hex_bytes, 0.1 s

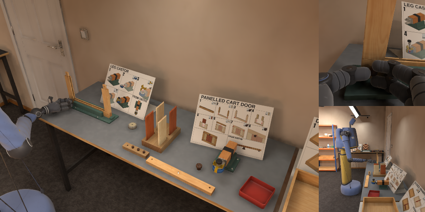R -676 1063 1723, 66 9 74, 75 -7 -66, 0, tips 0 -14 158, 15 9 160, -15 8 160. Base. Camera 1101, -1 54 84, 100 2 0

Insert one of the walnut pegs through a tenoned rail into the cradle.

7FE804818800800800FF1800800800800800800800800800800800800
